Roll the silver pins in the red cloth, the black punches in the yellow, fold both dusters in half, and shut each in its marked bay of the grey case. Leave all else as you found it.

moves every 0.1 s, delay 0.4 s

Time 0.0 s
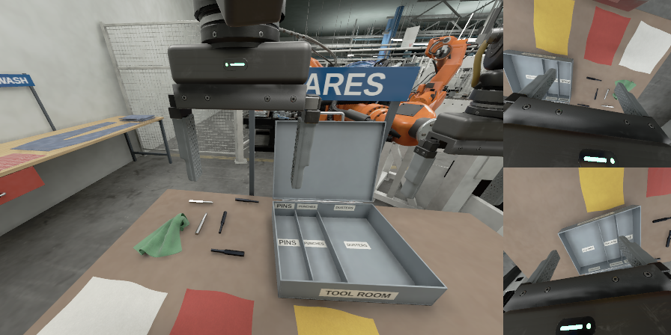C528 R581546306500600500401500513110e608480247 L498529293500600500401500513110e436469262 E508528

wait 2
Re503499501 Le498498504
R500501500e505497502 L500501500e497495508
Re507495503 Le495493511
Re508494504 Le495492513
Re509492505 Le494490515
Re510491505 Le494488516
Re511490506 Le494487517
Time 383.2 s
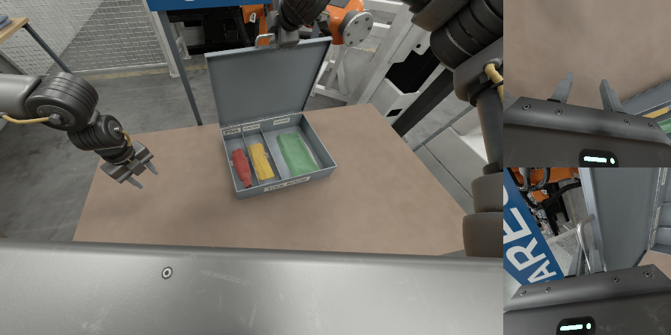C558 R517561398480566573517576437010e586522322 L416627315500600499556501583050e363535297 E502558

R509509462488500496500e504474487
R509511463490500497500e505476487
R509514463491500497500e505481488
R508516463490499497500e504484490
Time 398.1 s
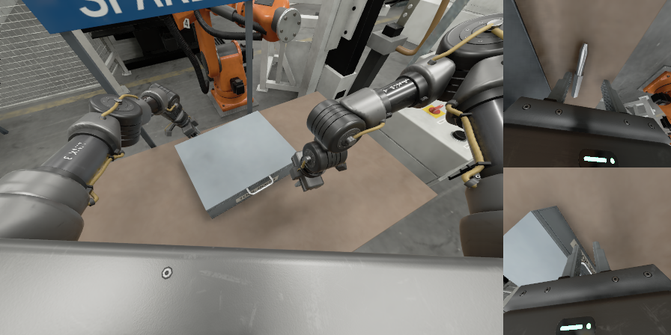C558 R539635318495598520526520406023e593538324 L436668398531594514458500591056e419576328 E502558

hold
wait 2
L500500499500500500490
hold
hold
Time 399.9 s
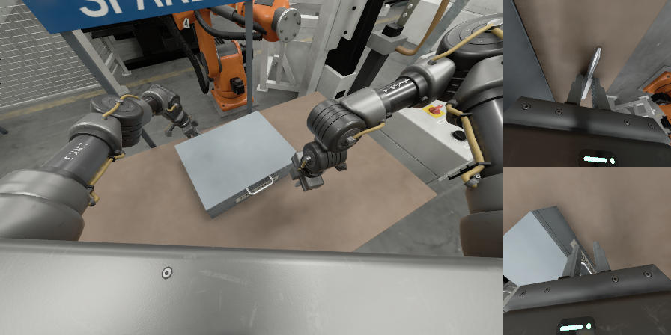C558 R539635318495598520526520406023e593539324 L436668398531594514458500591018e419576328 E502558

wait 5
L498495499
L496489498
L494485498
L495484497
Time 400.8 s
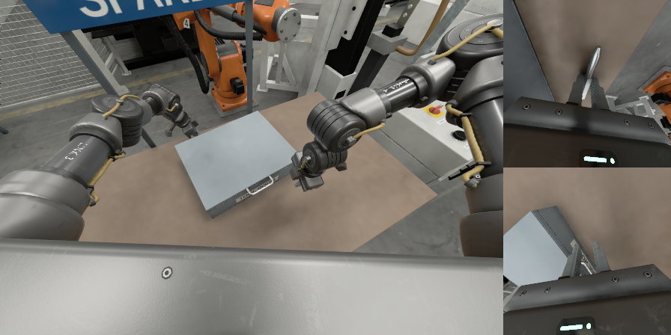C558 R539635318495598520526520406023e593539324 L436668398531594514458500591015e419576328 E502558

L494478496
L492471495
L490467494e472473495
L489467493e474473494
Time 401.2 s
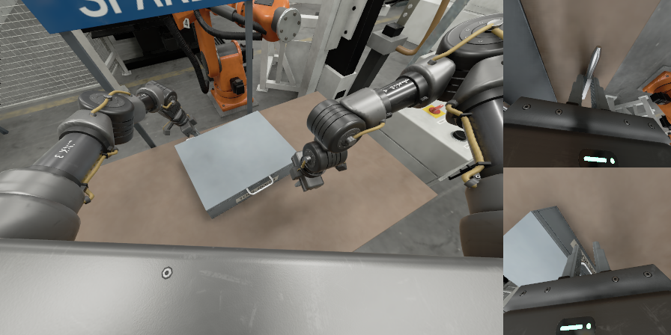C558 R539635318495598520526520406023e593539324 L435664397530594515458500591015e412571328 E502558

L489467493e477475492
L490468492e478479492
L488469487e473479490
L486473480e469480485
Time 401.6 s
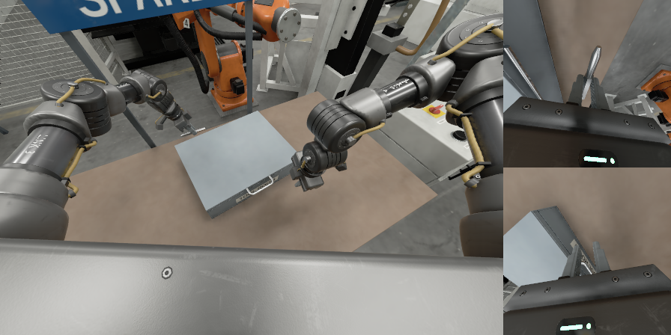C558 R539635318495598520526520406023e593539324 L431652395530594515457499591015e401561326 E502558

L484480471e462486479
L482489462e458492473
Re499500500 L482495458e457495469
L482498456500501499500e460497467
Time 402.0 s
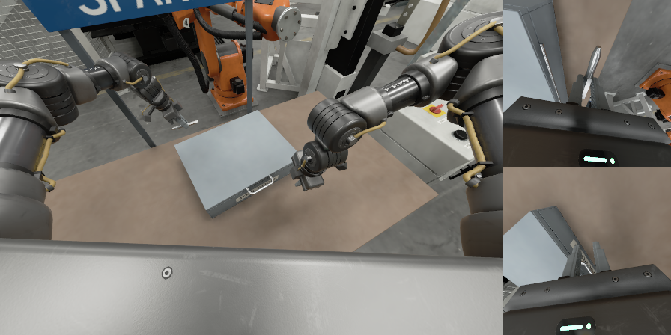C558 R539634318495598520526520406023e593538323 L426639390530594515457500591015e389551321 E502558

L482501456e463501467
L482502458e469501466
L481507457499505500500e473501469
L480510459499510500500
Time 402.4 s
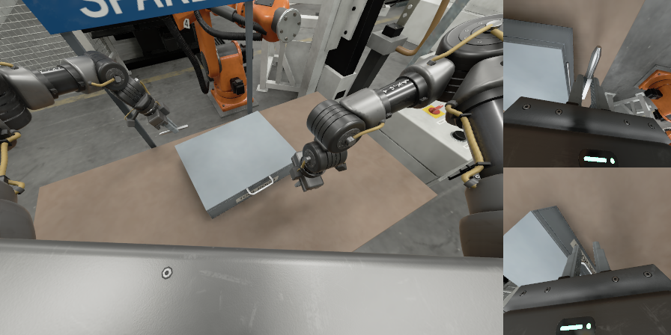C558 R540634318495598520526520406023e593538324 L419635375530594515458499591015e372549309 E502558

L478514461499512499500
L477516463500513499500
L477518462500514500500
L479516465500512500500
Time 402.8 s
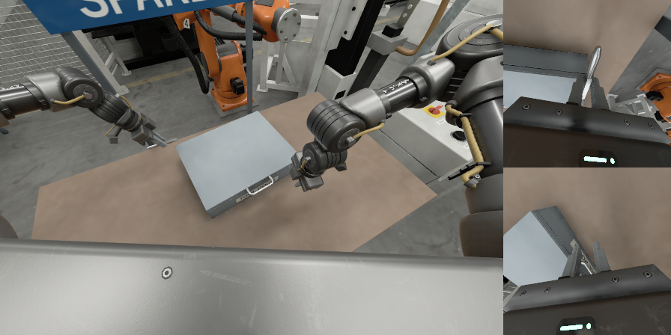C558 R539635318495598520526520406023e593539324 L411637357531594513462499593015e360550295 E502558

L487509477500508500500
L495503492
L500500500
hold
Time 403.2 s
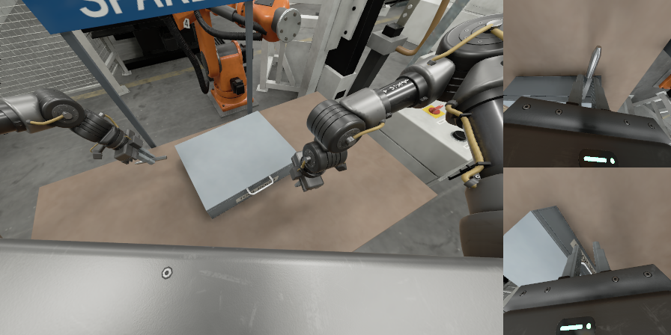C558 R540635318495598520526520406023e593539324 L401644341534594507481500598015e353553284 E502558

hold
hold
B499500504
B495500518
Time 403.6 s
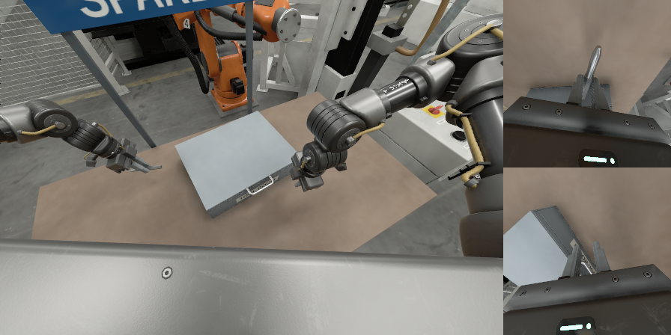C558 R539635318495598520526520406023e593539324 L399646337534594505485500599015e352553283 E502558

L500499499 B489500537
R498499498 L498499497 B484499553
R497498497 B482499562
L497499497 B481499564
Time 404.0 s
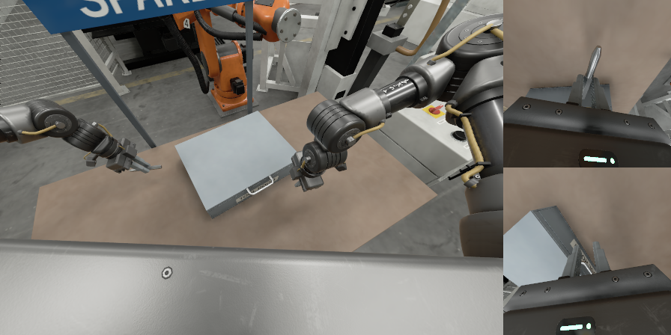C558 R539635318495598520526520406023e592539324 L399646337534594505485500599015e351553281 E502558

R500500500 B483499558
B487499545
B492500528
R503501501 L503499502
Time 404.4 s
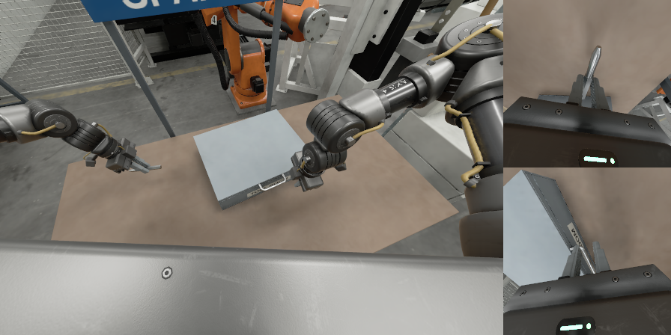C558 R539635318495598520526520406023e591539325 L398646337534594505485500599015e351553278 E502558

L503500502
L502500502
hold
hold
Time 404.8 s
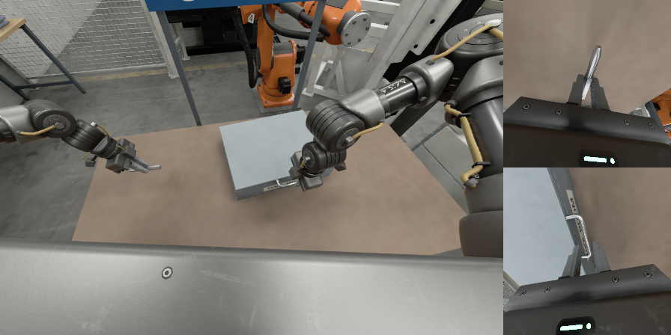C558 R539635318495598520526520406023e593539325 L398646337534594506485499599015e352553283 E502558

hold
hold
hold
R501506502 L498511495
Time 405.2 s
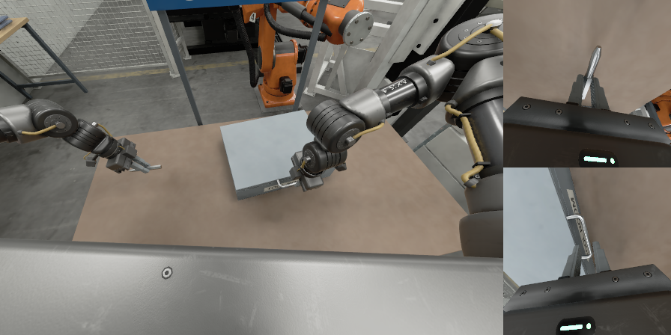C558 R539635318495598520526520406023e593539324 L398646337534594505485500599015e352553282 E502558

R501512503500500501500 L495523489
R500516503 L492530486
R500516503 L491528488500499500500
R499516504 L493525490
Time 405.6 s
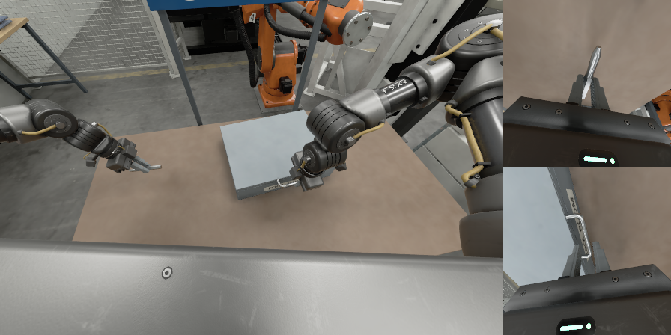C558 R539635318495598520526520406023e593539324 L398646337534594505485500599015e352554282 E502558

R499516504 L495522492
R500515503 L496518494
R500513502 L498514496
R500510501 L499511498
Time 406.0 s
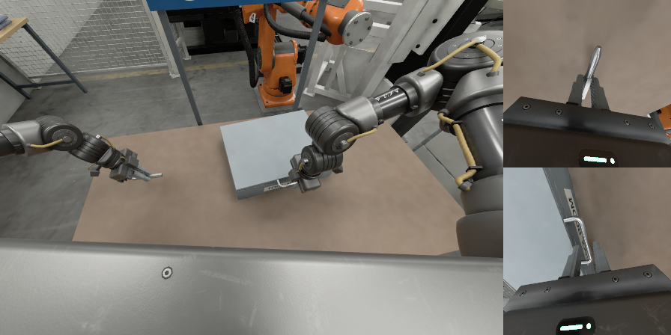C558 R540642319494598519526520406023e594546324 L395658332534594505485500599015e351559281 E502558

R499509501 L500508499
R500506502501500500500 L500505500
R500504501 L500503500
hold
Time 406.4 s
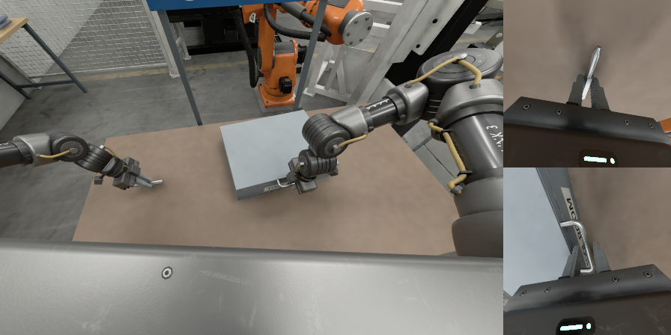C558 R539648321494598519526520406023e595552324 L394666330534594505485500599015e352562281 E502558

hold
R500500500500500500491 L500500500500500500510
L500500500500500500509
hold
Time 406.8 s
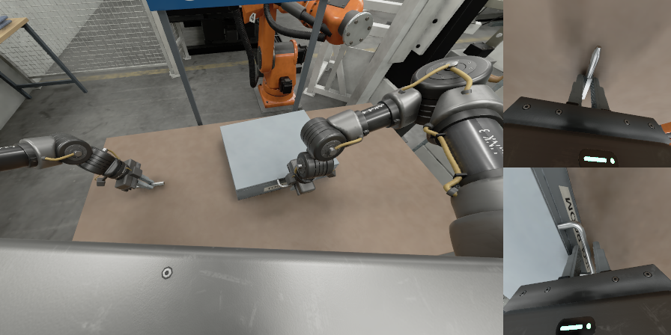C558 R539650321494598520526521406023e594554324 L394668330534594505485500599015e352563281 E502558

hold
R500500500500500500494 L500500500500500500503
hold
hold
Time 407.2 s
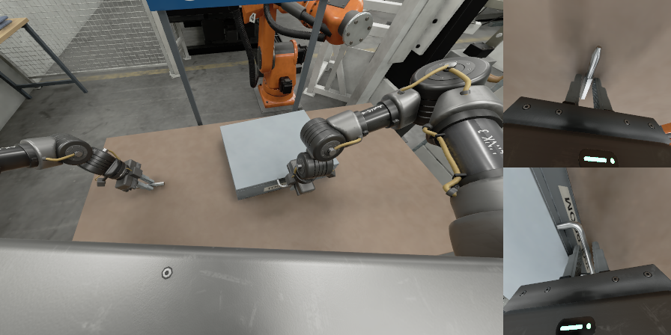C558 R539650321494598520526521406014e594554324 L394668330534594505485500599025e352563281 E502558

hold
R500499500500500500497
hold
hold
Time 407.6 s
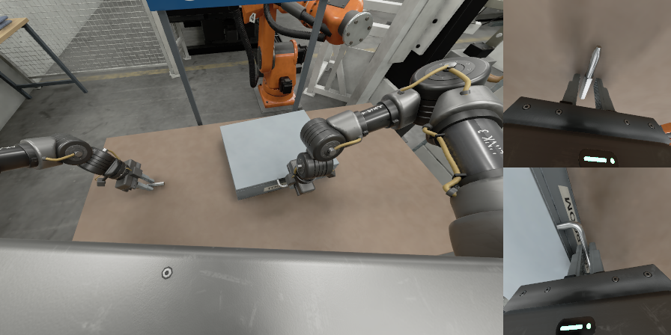C558 R539650321494598520527521406010e594554324 L394668330534594505485500599027e352563281 E502558

R500495499500502500500 L498493499
R500490499 L496486499
R500484499 L495483499
R500480500 L495484498
R499476501 L497483499
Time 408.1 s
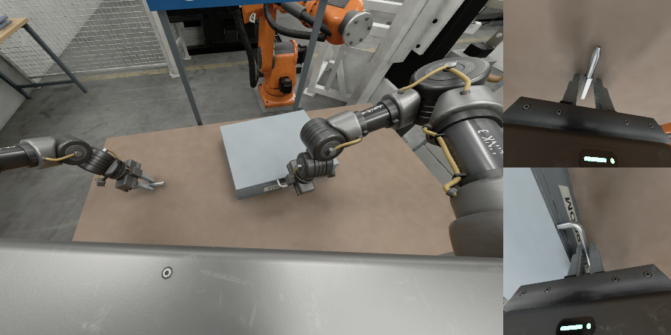C558 R539650321494598520527521406010e594553324 L394668330534594505485500599027e352562281 E502558

R499472502499502500500e498471499 L499483500500501501503
R499467503 L502485502500505502500
R498463505 L505486503500508503504
R498460508 L508487503500509503500e505490513
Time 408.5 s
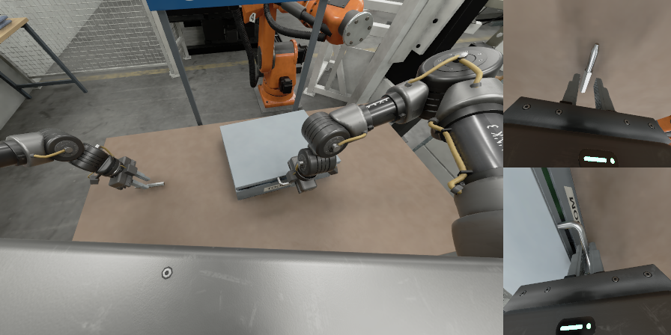C558 R539643321494598520527520406010e594546324 L392661329534594505484500599027e350559277 E502558

R497459510501501500500 L510488503500509503500e506490514
R497459512502501500500 L512488504501510504500e507492515
R496461513 L512488504501510504504e506497514
R496460515503502501500 L512488505501510504500e507496514
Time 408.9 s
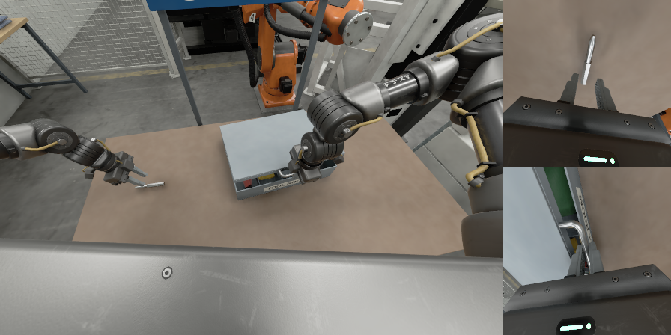C558 R538630323495598518526519405010e595533322 L393655330531595503492499600032e351556280 E502558

R496462517503502501500 L511488504500510503500e508494513
R495462520504501501500 L512487505500510503500
R495464521505501501500 L511488504500509504505
R494465523505502501500 L512488505501509504500
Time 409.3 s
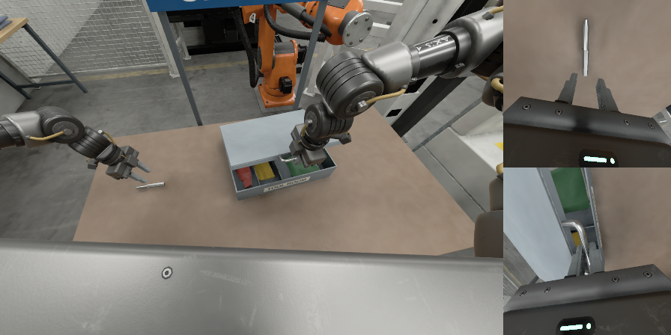C558 R537613329494598519527520406010e596520318 L398650332526596500507498600036e353553285 E502558

R494465525505502501500 L512488505501510503500
R494467526506502501500 L512489505500510503500
R494469527506501501500e492479492 L511489505500509504504
R493470529506501502500e491479492 L512490506501509504500
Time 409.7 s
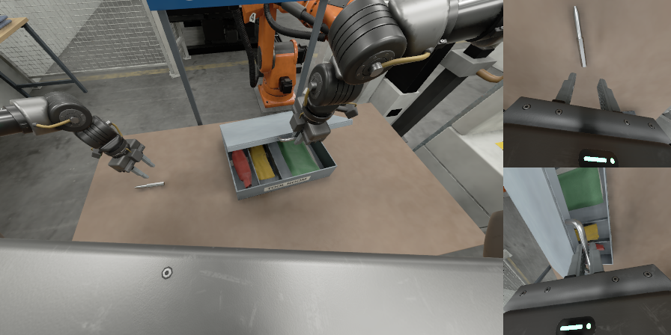C558 R534598338492597525526526407010e597511314 L402645335521598497520499598041e357550291 E502558

R493471531507502502500e491485494 L513491506501510503500
R493472533509502502500e492491497 L513493507500510503500
R492474535510501503500e493494498 L513494507501510502500
R492476536511501503500e493496500 L513495508501510502500
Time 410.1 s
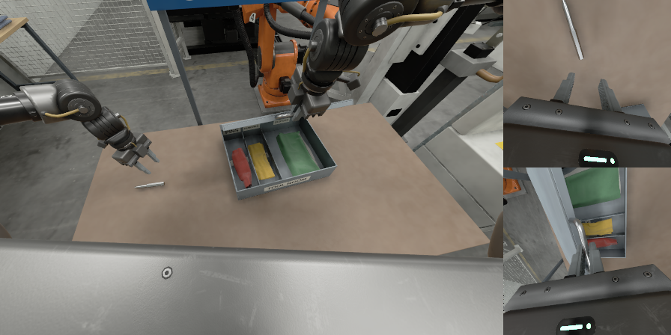C558 R531585349491595531526532409010e594504312 L407640337516599495534499594045e362547298 E502558

R492478536511502503500e492498501 L513495507501509502503
R492480538511502503500e491499502 L513496508501509501500
R492482538512501503500e491501503 L513498508502509501504
R492484538512501503500e492503505 L514498509502510501500
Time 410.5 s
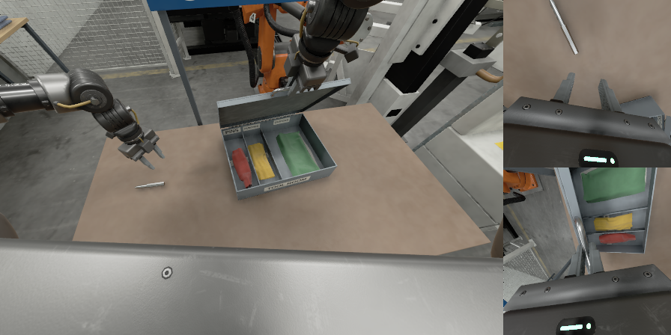C558 R527574363487590542524544413010e591501311 L412638340511599494548500588045e367545304 E502558

R493487538512501503500e492505506 L514497508501510502500
R493489537513501503500e492507506 L514497508501509502500
R493490537514501503500e493510507 L514497508501509501503
R493492538514501504500e493511508 L514497509502510501500
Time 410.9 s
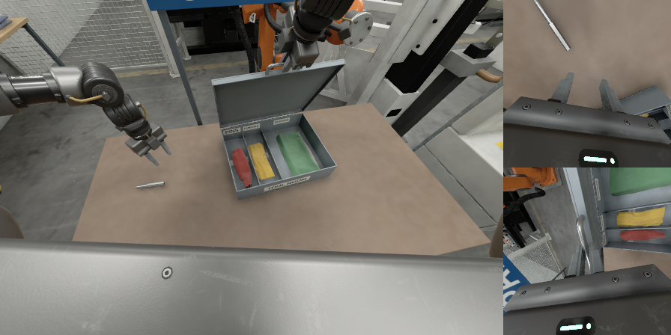C558 R523566379484582555522557421010e587501312 L418636343508600495559499581049e373543309 E502558

R493493539513501504500 L514497509502510501500
R493495538513501503500 L513498508501509502500
R493497538513501503500 L514497508501509502500
R493498537512501503500 L514497508502509501500
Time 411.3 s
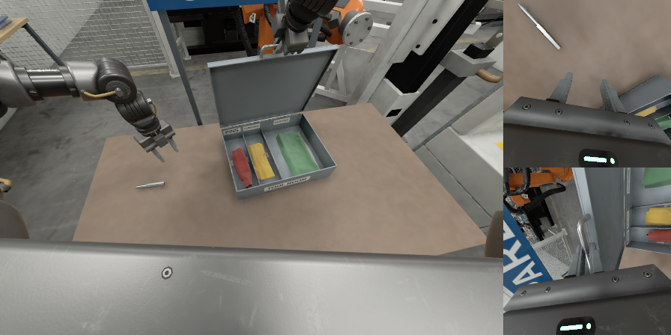C558 R519561394481570568519571432010e584504315 L424635347506600496570499571052e379542314 E502558

R494500535511500503500 L514497508502509501503
R495501533510500502500 L514497508501510501500
R496502531509501502500e486516508 L514497508501510502504
R497502527507501502500e485513507 L514498508501509502500
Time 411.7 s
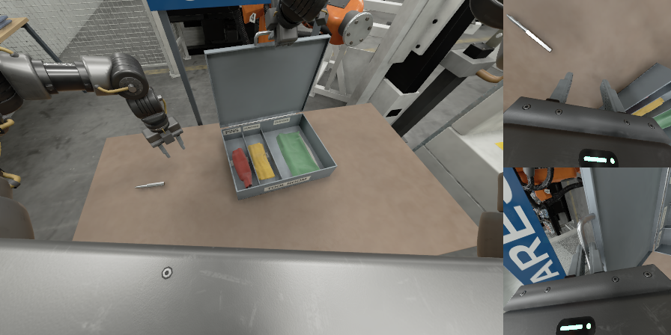C558 R515559409478556580515583445010e580511319 L429634350503600497579499561052e384541318 E502558

R498502523505500501500 L513498508502508501500
R499502521505500500500 L509498504501506501500
R499502519504501500500
R500502516504501501500 L501499499500500500500
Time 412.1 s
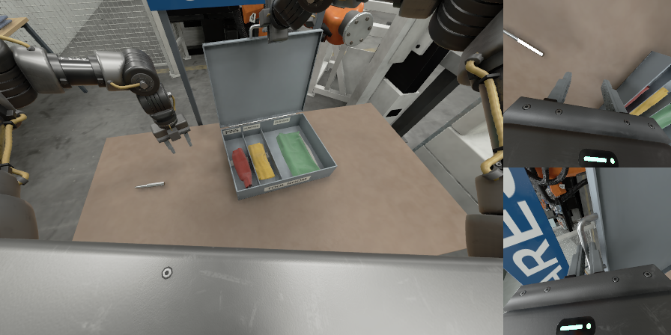C558 R511559423476546586511589456010e574518322 L435633354501600499587500549056e391540321 E502558

R501501513
R502500510503500500500
R503500507
R504499504502501500500
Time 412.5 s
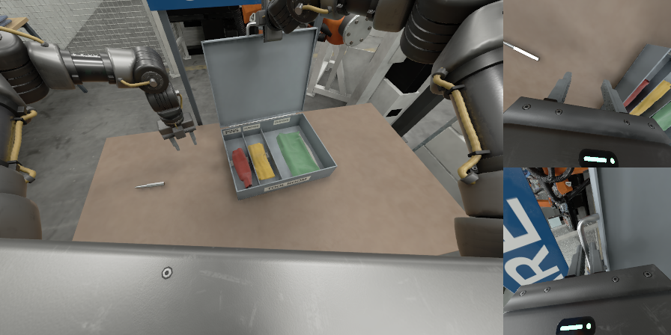C558 R508561431476541588510591460010e568523324 L437633355500600500590501543056e393539322 E502558

hold
hold
hold
R501499500500500500500
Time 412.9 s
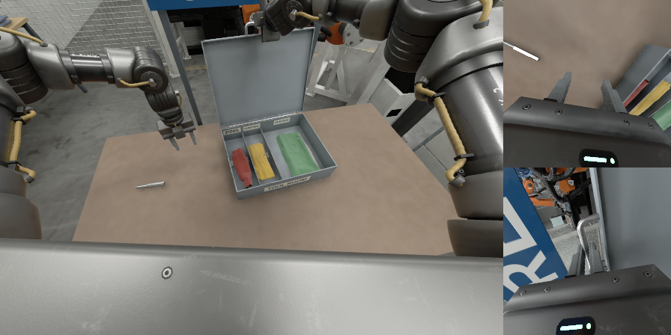C558 R508562434475539589510592462010e566526325 L437633356500600500590500543056e393539322 E502558

hold
hold
hold
R500499499500500500500
hold
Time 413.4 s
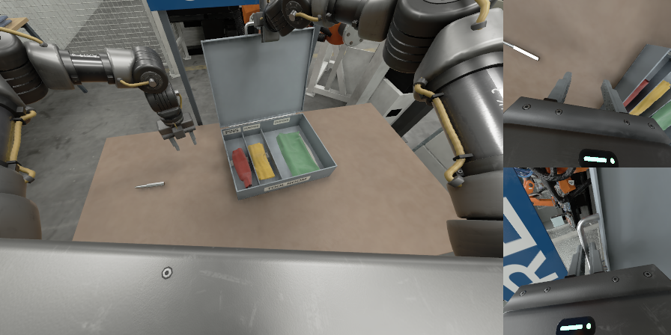C558 R507562434475540588510592462010e566525325 L437633355500600500590500543056e393539322 E502558

hold
hold
R500499499500500500513
hold
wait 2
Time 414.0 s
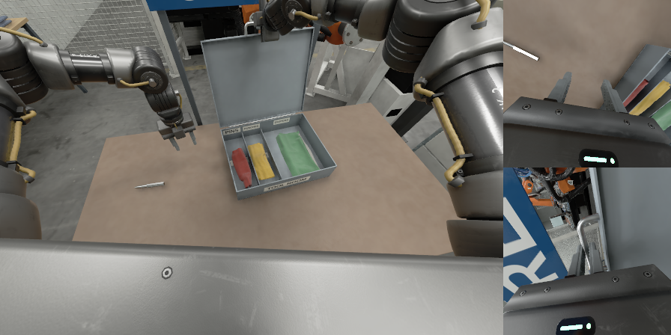C558 R507562434475540588510592461010e565525325 L437633355500600500590500543056e393539322 E502558

R501501499
R503499498501501500500
R506496495502501500500
R507493488
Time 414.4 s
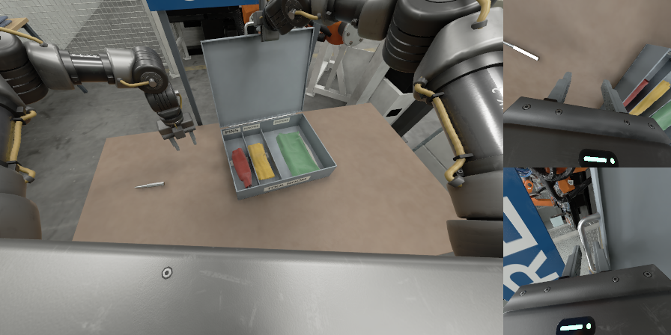C558 R507561434475540588510592461023e565525325 L437633356500600500590500543056e393539322 E502558

R507491481
R507488473
R508488471
R505492481
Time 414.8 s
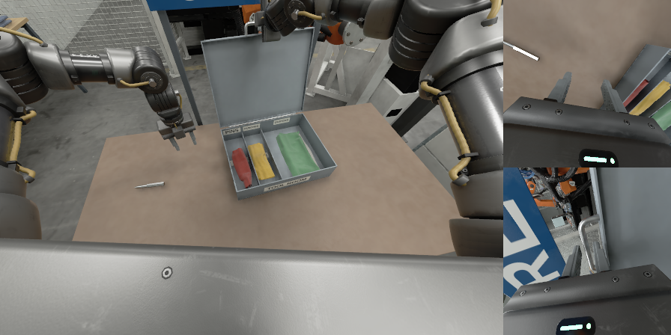C558 R509560431476538589509592463023e569523324 L437633355500600500590500543056e393539322 E502558

hold
R500501501
hold
hold
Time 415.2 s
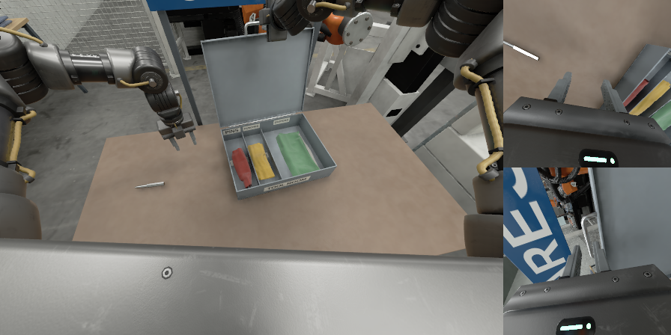C558 R512556422476538589509593463023e578518322 L437633356500600500590500543056e392539323 E502558

hold
hold
R501500499
hold
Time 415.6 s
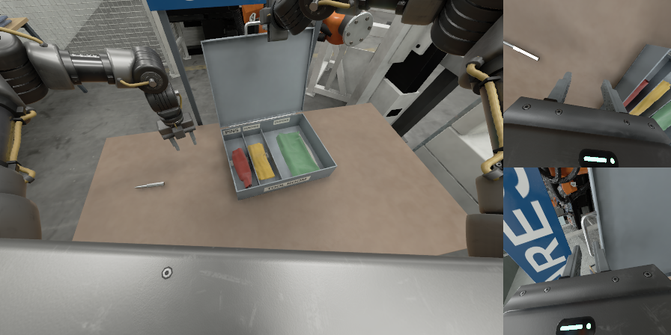C558 R512556422476538589509592463023e579518322 L437633355500600500590500543056e393539322 E502558

hold
hold
R501501497500499499503
R502508482498496496500e511492495
